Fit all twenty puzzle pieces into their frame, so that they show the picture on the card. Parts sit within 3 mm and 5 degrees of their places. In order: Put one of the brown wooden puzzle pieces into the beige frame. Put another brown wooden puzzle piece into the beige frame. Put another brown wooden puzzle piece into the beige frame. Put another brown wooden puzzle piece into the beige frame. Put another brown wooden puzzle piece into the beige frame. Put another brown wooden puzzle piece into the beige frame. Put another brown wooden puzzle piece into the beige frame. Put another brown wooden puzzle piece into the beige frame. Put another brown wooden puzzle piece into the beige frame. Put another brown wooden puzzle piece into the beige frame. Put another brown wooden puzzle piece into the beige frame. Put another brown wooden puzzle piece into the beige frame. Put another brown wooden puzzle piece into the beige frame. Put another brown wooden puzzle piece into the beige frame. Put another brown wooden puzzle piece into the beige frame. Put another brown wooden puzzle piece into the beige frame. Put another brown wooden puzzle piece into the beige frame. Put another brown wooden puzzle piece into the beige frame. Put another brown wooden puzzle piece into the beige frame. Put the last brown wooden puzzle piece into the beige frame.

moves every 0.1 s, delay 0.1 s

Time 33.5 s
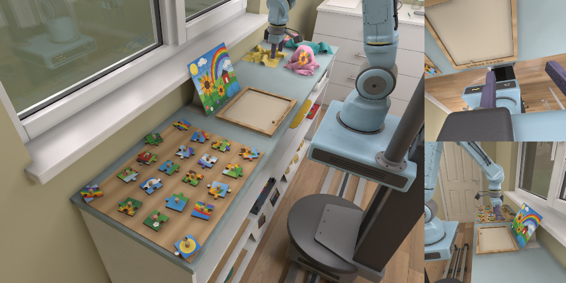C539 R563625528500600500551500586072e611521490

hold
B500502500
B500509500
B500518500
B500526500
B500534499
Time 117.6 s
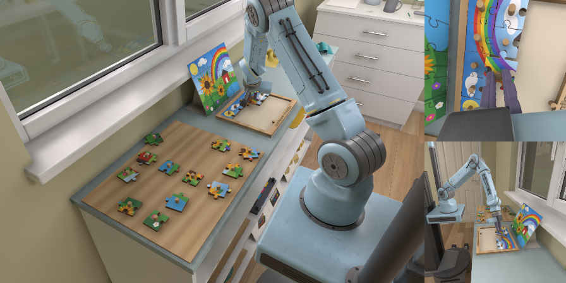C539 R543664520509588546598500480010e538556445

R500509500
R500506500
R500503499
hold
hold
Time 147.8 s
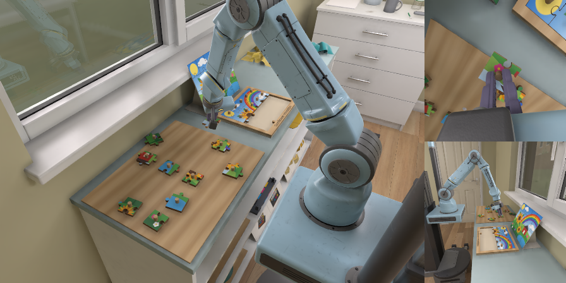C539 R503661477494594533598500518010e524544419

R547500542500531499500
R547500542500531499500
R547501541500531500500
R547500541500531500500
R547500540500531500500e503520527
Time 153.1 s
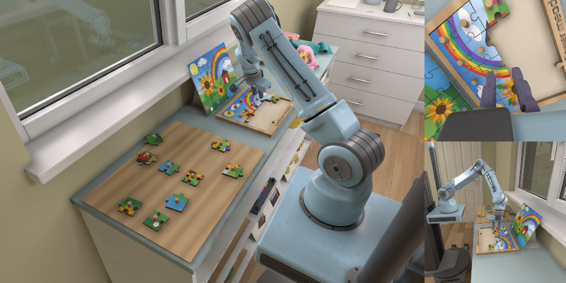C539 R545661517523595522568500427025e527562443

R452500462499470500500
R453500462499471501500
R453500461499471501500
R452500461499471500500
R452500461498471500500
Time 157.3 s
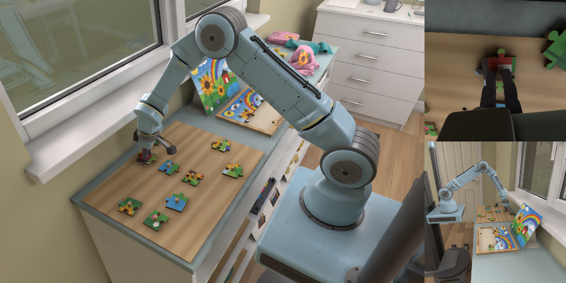C539 R445672437477597507527500596011e507560417

R502493500
R501496500
hold
hold
hold
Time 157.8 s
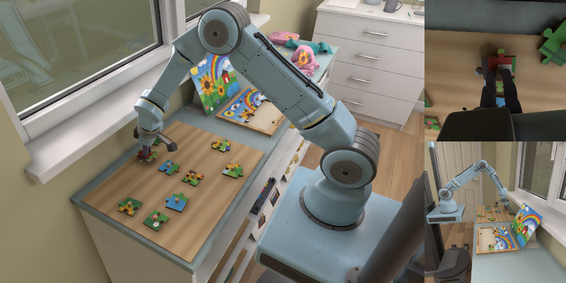C539 R446670437477597507527500596010e508558416

R502496500
R505492501500501500500
R512487506500503500500
R520485513500507500500
R530485521500512500500
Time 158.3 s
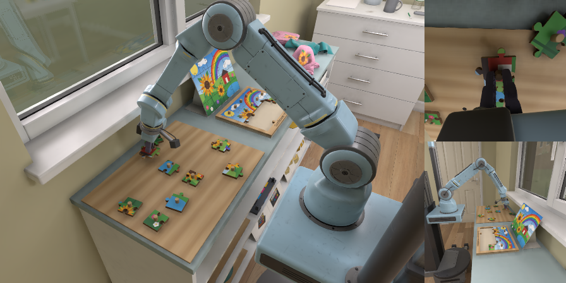C539 R450665439477597508531500595010e511555416

R538487528500515500500
R543493533500518500500
R547497536500520500500
R547500537500520500500
R547500537500520500500
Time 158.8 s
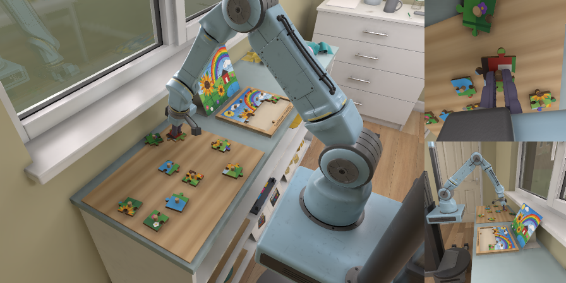C539 R472661455480597515560500580010e522547419

R546500537500520499500
R547500537500520499500
R547500537500520500500
R547500537500520500500
R547500537500520500500
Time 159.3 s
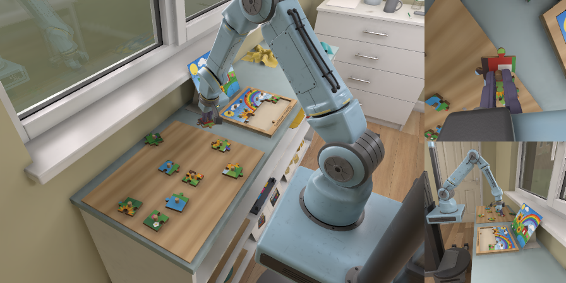C539 R498661476487597521586500552010e532544427

R547500537500520500500
R548500537500521499500
R547500536500520499500
R547500537500520500500
R547500537501520500500
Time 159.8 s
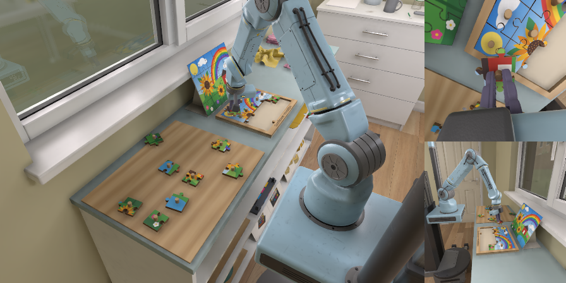C539 R524661496497597524599499516010e541546437

R547500537501521500500
R547500536500520500500
R547500536500520499500
R544501534500519499500
R536503527500515500500
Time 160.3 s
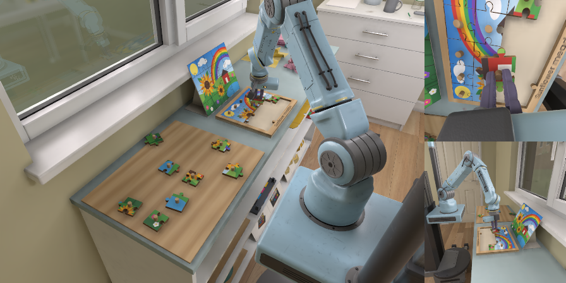C539 R550661516507597523597499477010e548551447

R528505521500512500500
R518509514500508500500
R508512507
R503512502501501500500
R500511500
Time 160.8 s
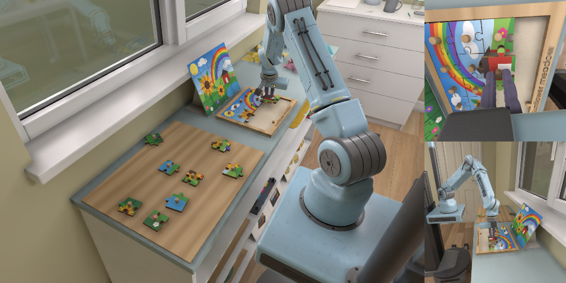C539 R561666524510597522592499462010e552559455

R499510500
R500506500
R500503500
hold
hold
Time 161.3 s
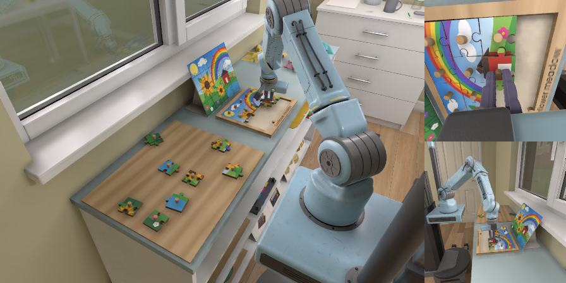C539 R561669524510597522592499462010e552561456

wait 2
R500499500500501500500
R500500500
R500502500
R500504500
R500505500
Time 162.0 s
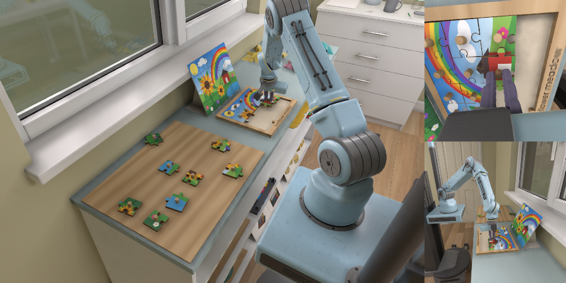C539 R561670524510597522592499461010e552561457

R500505500
R500504500
R500502500
R500502500
hold
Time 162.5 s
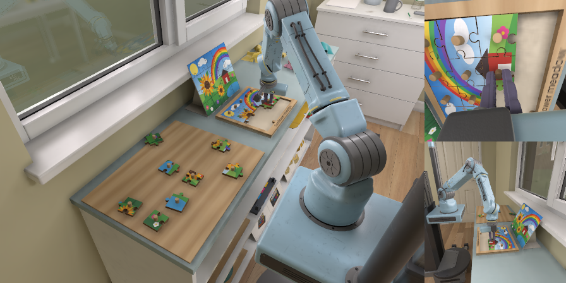C539 R561672524510597522592499461010e552563457

hold
R500499500500500500514
hold
R499498500
R498498501
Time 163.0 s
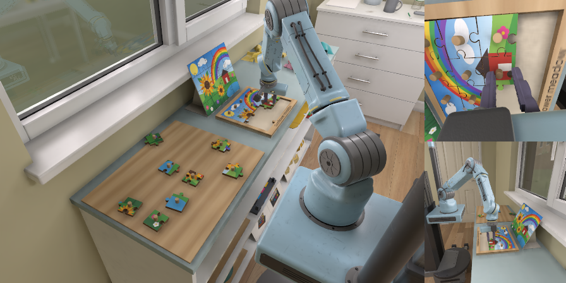C539 R561672524510597522592499461025e552563457

R499495501
R500492500
R499486498
R496483495499500500500
R490482488
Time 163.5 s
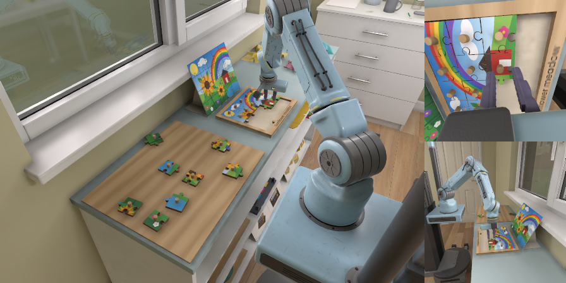C539 R560667524510597522592499461025e551560456

R484485479498501501500
R476490468497502501500
R472496461496503502500
R467499456496503502500
R466500455495502502500
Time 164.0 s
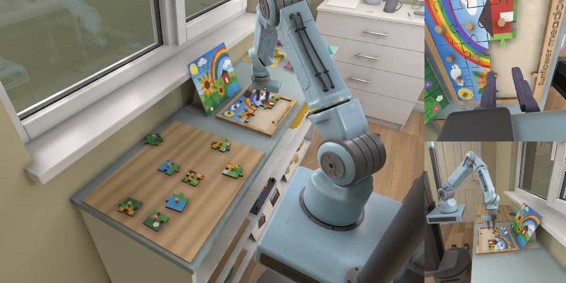C539 R548661508508598517591500458025e545551446

R464500454495502502500e485487477
R465500454495503502500
R465500454496503502500
R465501454496502502500
R465500454495502503500
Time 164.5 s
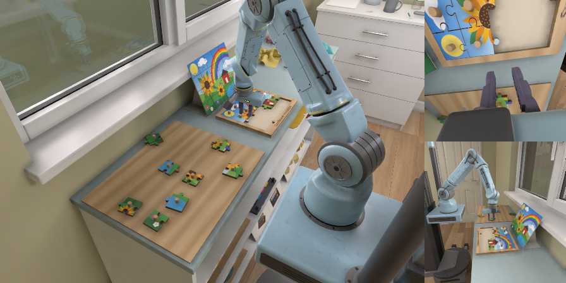C539 R529661482505599509588499453025e536545432

R466500455495503503500
R467502457496502502500
R470504461497502502500
R477507470497502502500
R485509480
